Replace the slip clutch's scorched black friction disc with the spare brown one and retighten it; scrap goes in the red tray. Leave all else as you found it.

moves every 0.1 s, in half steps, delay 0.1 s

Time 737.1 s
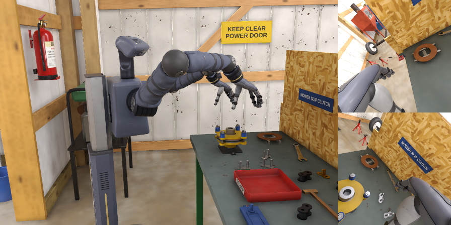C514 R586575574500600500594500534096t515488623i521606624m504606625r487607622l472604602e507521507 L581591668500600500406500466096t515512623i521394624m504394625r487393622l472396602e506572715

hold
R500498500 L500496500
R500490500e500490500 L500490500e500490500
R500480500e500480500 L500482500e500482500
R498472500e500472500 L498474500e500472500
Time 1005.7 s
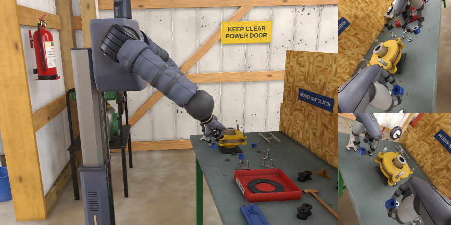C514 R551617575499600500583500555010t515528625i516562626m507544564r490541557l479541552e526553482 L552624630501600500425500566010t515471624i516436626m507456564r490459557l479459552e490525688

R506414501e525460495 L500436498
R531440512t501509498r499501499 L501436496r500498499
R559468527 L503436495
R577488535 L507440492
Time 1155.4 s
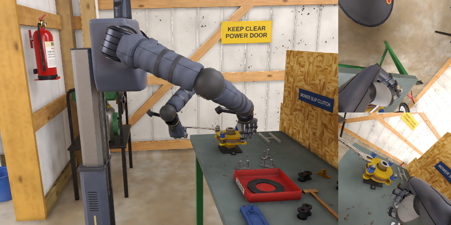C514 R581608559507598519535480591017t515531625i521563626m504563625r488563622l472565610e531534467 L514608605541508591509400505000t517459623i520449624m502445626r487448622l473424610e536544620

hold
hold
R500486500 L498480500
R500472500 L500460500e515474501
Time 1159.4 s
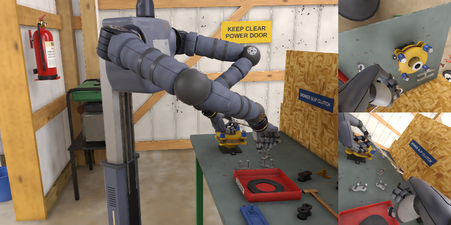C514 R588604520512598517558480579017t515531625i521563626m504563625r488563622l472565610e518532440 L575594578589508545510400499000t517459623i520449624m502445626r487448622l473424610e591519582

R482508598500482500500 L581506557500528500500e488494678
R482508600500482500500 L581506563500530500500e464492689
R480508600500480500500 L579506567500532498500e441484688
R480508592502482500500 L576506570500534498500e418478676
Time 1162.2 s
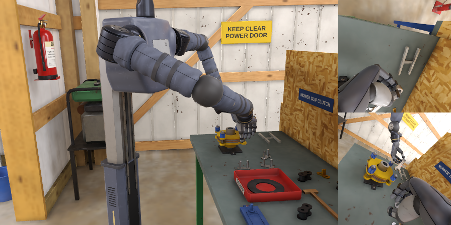C514 R581608559506598520536479591017t515531625i521563626m504563625r488563622l472565610e529539465 L613608639580508441502401490000t517459623i520449624m502445626r487448622l473424610e545506668

hold
L494510493
L491520486
L492518479
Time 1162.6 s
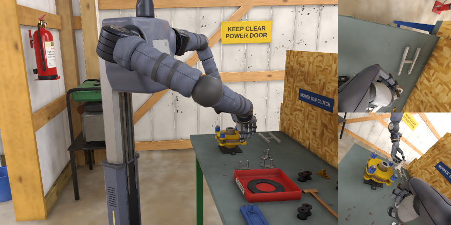C514 R581608559506598520535479591017t515531625i521563626m504563625r488563622l472565610e529539465 L613608639580508441502401490000t517459623i520449624m502445626r487448622l473424610e546506668

L493508477498498500500
L493500475
L491498475
hold
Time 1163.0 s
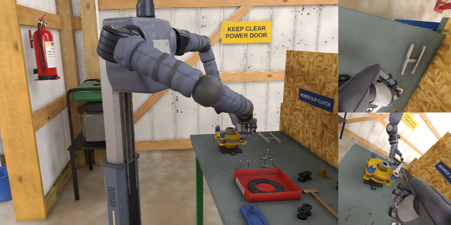C514 R581608559506598520535479591017t515531625i521563626m504563625r488563622l472565610e529539465 L612611634581507442503400491000t518459623i520449624m502445626r487448622l473424610e548508666

hold
L500500498
hold
hold
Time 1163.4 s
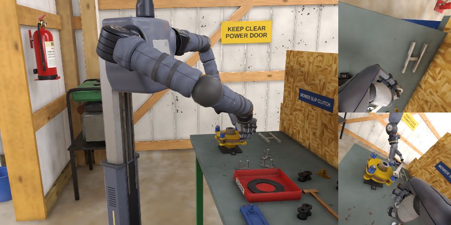C514 R581608559506598520536479591017t515531625i521563626m504563625r488563622l472565610e529539465 L611611633581508442502400491000t518459623i520449624m502445626r487448622l473424610e548508666

L511498494500510500500
L526498486500518500500
L538498478500526500500
L545498470498532500500
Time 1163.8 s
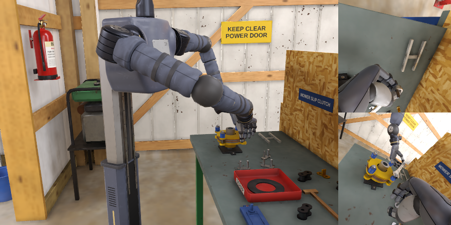C514 R580608559507598520535479591017t515531625i521563626m504563625r488563622l472565610e529539465 L613611632578508438502401490000t518459623i520449624m502445626r487448622l473424610e550508665

L546498466498534500500
L545498462500534500500e530520477
L540498459500534500500
L538498457500534502500
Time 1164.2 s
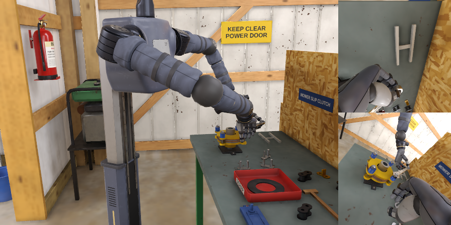C514 R581608559506598520535479591017t515531625i521563626m504563625r488563622l472565610e529539465 L623611624559507420499400490000t518459623i520449624m502445626r487448622l473424610e556512661

L537498453500536502500
L534498450500536500500
L530498447500534500500
L527498443500534500500
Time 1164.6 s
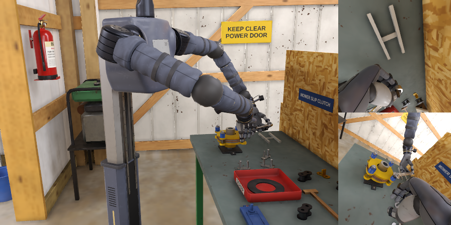C514 R581608559507598519535480591017t515531625i521563626m504563625r488563622l472565610e530539465 L630611616536508407497401490000t518459623i520449624m502445626r487448623l473424610e565516654

L525496442500534500500
L521496443498534500500
L514498450498528500500
L508500460500520500500
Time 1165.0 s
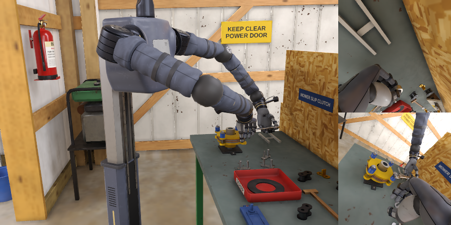C514 R581608559507598519535480591017t515531625i521563626m504563625r488563622l472565610e530539465 L634611605512508401495401491000t518459623i520449624m502445626r487448623l473424610e574521643

L503498473500512500500
hold
hold
L497500496498494500500
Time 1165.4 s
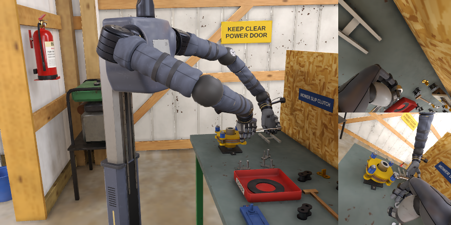C514 R581608559506598519535480591017t515531625i521563626m504563625r488563622l472565610e529539465 L635611601503509400494401491000t518459623i520449624m502445626r487448623l473424610e576524638

L501502506498488500500
L512500510
L527494513
L536482515
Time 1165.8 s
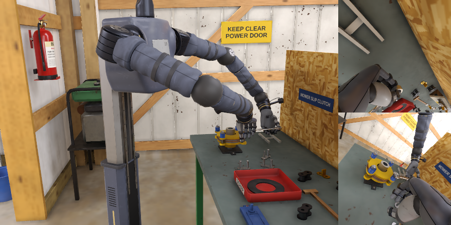C514 R580608559507598520536479591017t515531625i521563626m504563625r488563622l472565610e529539465 L635612602507508401495400492000t517459623i520449624m502445626r487448622l473424610e576524639

L538474515
L529480512
hold
hold
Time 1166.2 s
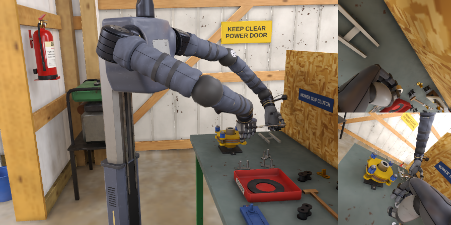C514 R581608559506598520536479591017t515531625i521563626m504563625r488563622l472565610e529539465 L642608604508508401495401492000t517459623i520449624m502445626r487448622l473424610e577525637

hold
hold
hold
hold
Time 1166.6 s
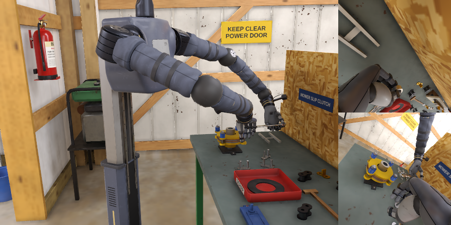C514 R580608559507598520536479591017t515531625i521563626m504563625r488563622l472565610e529539465 L641608605508508401494401492000t517459623i520449624m502445626r487448622l473424610e577525637

hold
hold
L498498500
hold
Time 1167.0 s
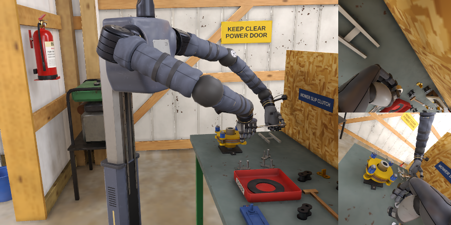C514 R581608559506598520536479591017t515531625i521563626m504563625r488563622l472565610e529539465 L641608605508508401494400492000t517459623i520449624m502445626r487448622l473424610e577525637

hold
L495494503500490500500
L488488509498482500500
L477488515498474500500
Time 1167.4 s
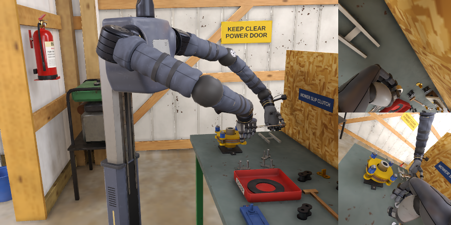C514 R581608559506598520536479591017t515531625i521563626m504563625r488563622l472565610e529539465 L641608605511508401494401492000t517459623i520449624m502445626r487448623l473424610e576523639

L469494517498468500500
L463498518498464500500
L461498520500464500500
L458500525500464500500
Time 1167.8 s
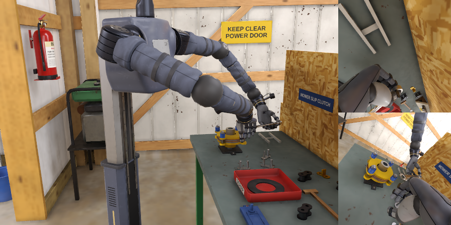C514 R580608559506598520535479591017t515531625i521563626m504563625r488563622l472565610e529539465 L636606609533506406496400492000t517459623i520449624m502445626r487448622l473424610e568516651

L453500530500464502500
L449500537498464502500
L445498542498464500500
L442498547498466500500
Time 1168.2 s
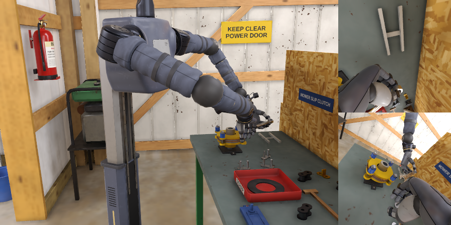C514 R581608559506598520536479591017t515531625i521563626m504563625r488563622l472565610e529539465 L627606616558507419499400491000t517459623i520449624m502445626r487448622l473424610e556511661

L441500551498466500500
L440500555500464500500
L439500558500462500500
L437500560500464500500
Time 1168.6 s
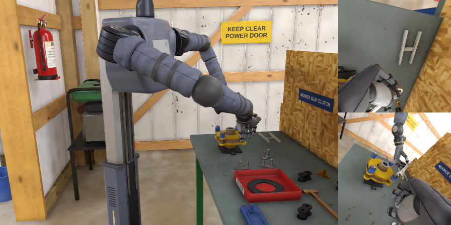C514 R581608559506598520536479591017t515531625i521563626m504563625r488563622l472565610e529539465 L615606628578506437501400491000t517459623i520449624m502445626r487448622l473424610e547506667

L439502558500466500500
L451508547498472500500
Re500500500 L464516532498480500500e515504493
L483512516
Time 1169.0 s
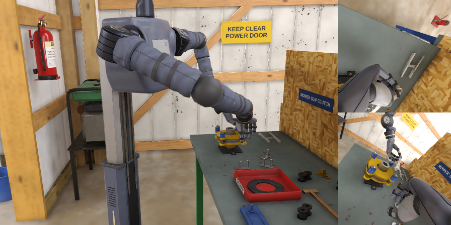C514 R580608559507598520535479591017t515531625i521563626m504563625r488563622l472565610e529539465 L603607641591507458503400492000t517459623i520449624m502445626r487448622l473424610e543503669

L495506503
hold
L500498498500498500500
hold
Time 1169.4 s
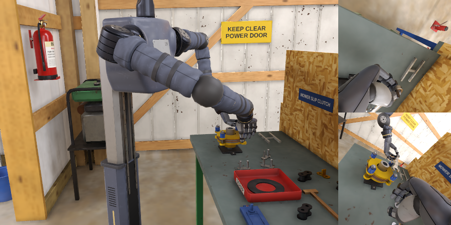C514 R581608559506598520536479591017t515531625i521563626m504563625r488563622l472565610e529539465 L601609643592506462504400492000t517459623i520449624m502445626r487448622l473424610e545504668

hold
hold
L500500500
L501506496
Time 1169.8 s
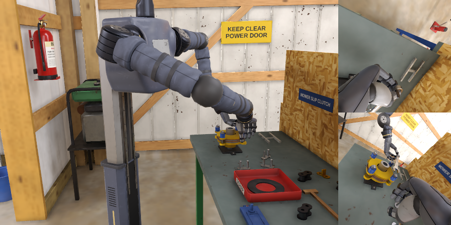C514 R581608559506598520535479591017t515531625i521563626m504563625r488563622l472565610e529539465 L601609643593507463504400491000t517459623i520449624m502445626r487448622l473424610e545504668

L501516487
L502516479498502502500
L499510478
L499502476
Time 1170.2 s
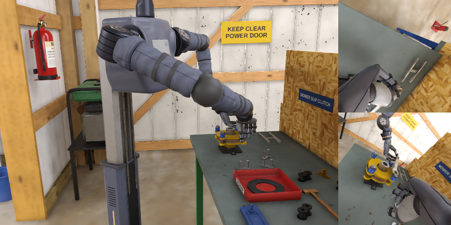C514 R581608559506598520536479591017t515531625i521563626m504563625r488563622l472565610e529539465 L601611641592507462504400492000t517459623i520449624m502445626r487448622l473424610e547506667

L499500476
L498498482500500500500
hold
L500498498
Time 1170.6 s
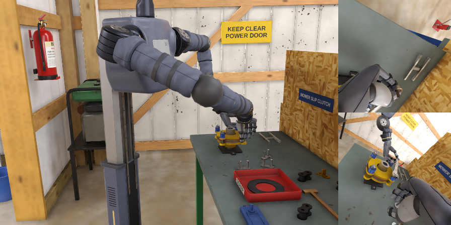C514 R581608559506598520536479591017t515531625i521563626m504563625r488563622l472565610e529539465 L601612636592507462505400492000t517459623i520449624m502445626r487448622l473424610e548507666

hold
hold
hold
L513498495500508500500
L531498490500518500500
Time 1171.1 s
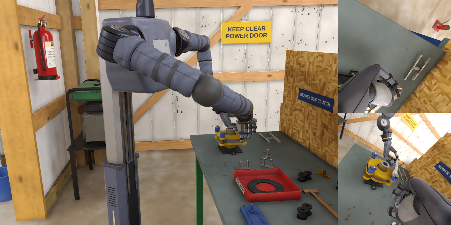C514 R581608559506598520535479591017t515531625i521563626m504563625r488563622l472565610e529539465 L601612636592508462505400491000t518459623i520449624m502445626r487448622l473424610e548507666

L542498485498528500500
L547498482498532500500
L549498480500528500500
L541498481500520500500
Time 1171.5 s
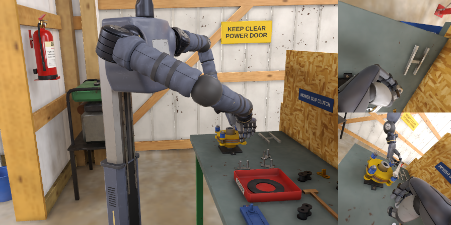C514 R580608559507598519535479591017t515531625i521563626m504563625r488563622l472565610e529539465 L608612634584508446503400491000t518459623i520449624m502445626r487448623l473424610e548508666

L528498486500512498500
L514498491
hold
L507498492498500500500
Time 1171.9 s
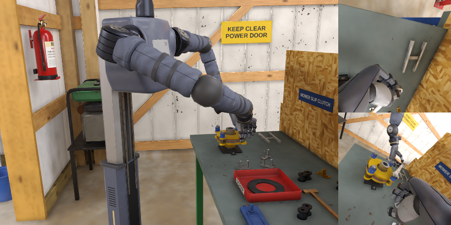C514 R580608559507598520535479591017t515531625i521563626m504563625r488563622l472565610e529539465 L612612632578508438502401490000t518459623i520449624m502445626r487448623l473424610e550509665

hold
hold
L509498492
L512496491500504500500
L516496488500506500500
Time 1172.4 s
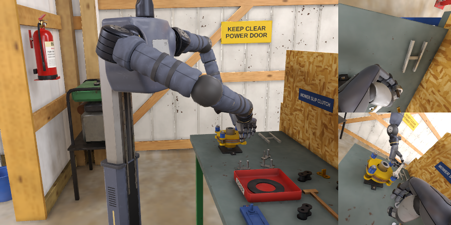C514 R580608559507598520535479591017t515531625i521563626m504563625r488563622l472565610e529539465 L612612632578508438502400490000t518459623i520449624m502445626r487448623l473424610e550509665

L519498486498508498500
L519498486498508498500
L519498486498508500500
L519498486500508500500
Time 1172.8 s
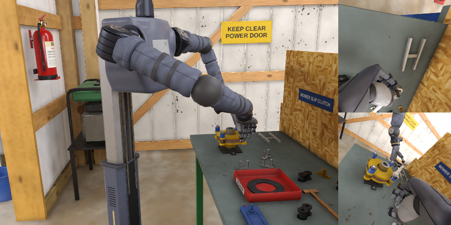C514 R580608559507598520535479591017t515531625i521563626m504563625r488563622l472565610e529539465 L614612631575508434502400490000t518459623i520449624m502445626r487448623l473424610e550509665

L519496486500508498500
L519496484498508498500
L519498484498508500500
L519498484498508500500
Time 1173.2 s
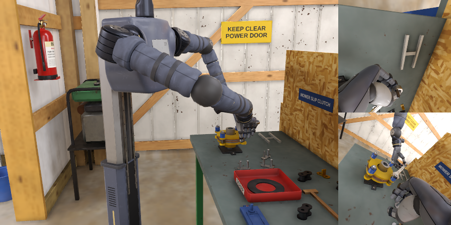C514 R580608559507598520535479591017t515531625i521563626m504563625r488563622l472565610e529539465 L616612630571508430501400490000t518459623i520449624m502445626r487448623l473424610e551510664

L519498484500508500500
L517498484500508500500
L517496484498508498500
L519498482498508498500
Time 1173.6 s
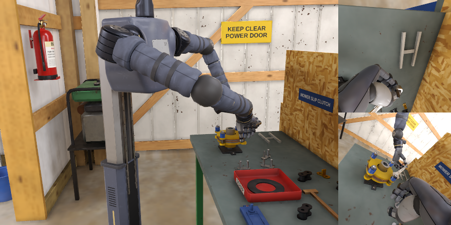C514 R580608559507598520535479591017t515531625i521563626m504563625r488563622l472565610e529539465 L618612628567508426501401490000t518459623i520449624m502445626r487448623l473424610e552511664

L519498482498508500500
L519498482498508500500
L519498482498508500500
L518496480500508500500
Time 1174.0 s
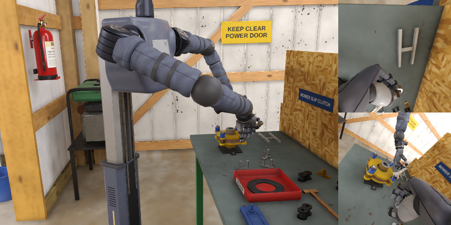C514 R580608559507598519535479591017t515531625i521563626m504563625r488563622l472565610e529539465 L620612627563508423500401490000t518459623i520449624m502445626r487448623l473424610e553512663

L518496480500508500500
L518498480498508498500
L516498480498508498500
L518498480498508500500
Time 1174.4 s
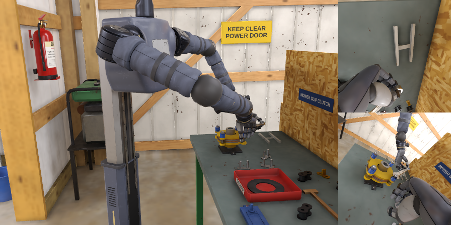C514 R580608559507598519535479591017t515531625i521563626m504563625r488563622l472565610e529539465 L622612625559508420499401490000t518459623i520449624m502445626r487448623l473424610e555513662

L518498480498508500500
L518498480498508500500
L518498478500508500500
L518496478500508500500
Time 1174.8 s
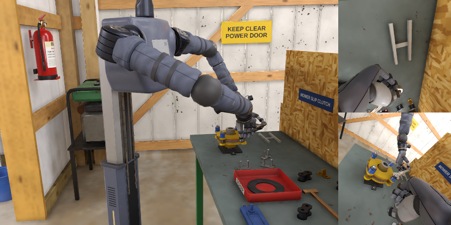C514 R580608559507598519535479591017t515531625i521563626m504563625r488563622l472565610e529539465 L624612624555508417499401490000t518459623i520449624m502445626r487448623l473424610e556514661

L518496478498508500500
L516498478498508500500
L516498478498508500500
L517498476498510500500
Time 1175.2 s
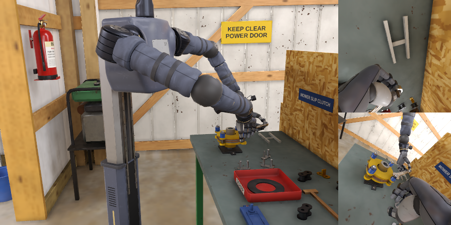C514 R580608559507598519535479591017t515531625i521563626m504563625r488563622l472565610e529539465 L625612622550508414499401490000t518459623i520449624m502445626r487448623l473424610e558515660

L517496476498510500500
L517498476498508500500
L515498476498508500500
L515496476500508500500
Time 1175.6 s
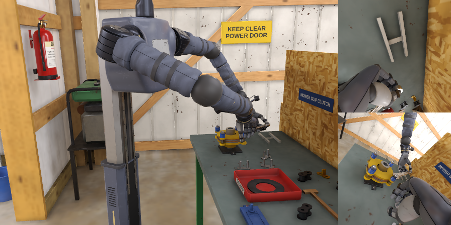C514 R580608559507598519535479591017t515531625i521563626m504563625r488563622l472565610e529539465 L627612620545508411498401490000t517459623i520449624m502445626r487448623l473424610e560516658

L515498474500508500500
L515498474498508500500
L515498474498510500500
L515496474498510500500
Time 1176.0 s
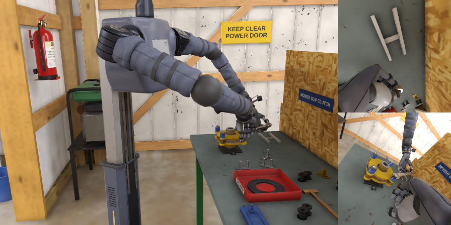C514 R580608559507598519535479591017t515531625i521563626m504563625r488563622l472565610e529539465 L628612618541508409498401490000t518459623i520449624m502445626r487448623l473424610e561517657

L515496472498508500500
L515498472498508500500
L515498472500508500500
L515496472500508500500
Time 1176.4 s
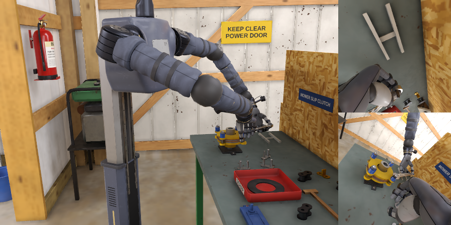C514 R580608559507598519535480591017t515531625i521563626m504563625r488563622l472565610e529539465 L629612616536508407497401490000t517459623i520449624m502445626r487448623l473424610e563519655

L514496470498510500500
L514498470498510500500
L511500475498508500500
L510498478498508500500
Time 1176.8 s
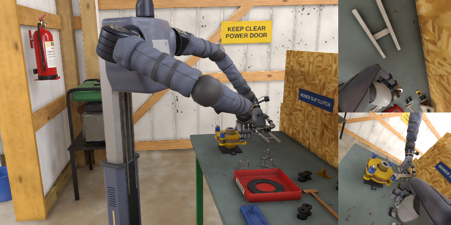C514 R580608559507598519536479591017t515531625i521563626m504563625r488563622l472565610e529539465 L631612613530508405496401490000t517459623i520449624m502445626r487448623l473424610e565520652

L507498482500508500500
L508496482500508500500
R500500500 L508498480498508500500
L509498476498508500500
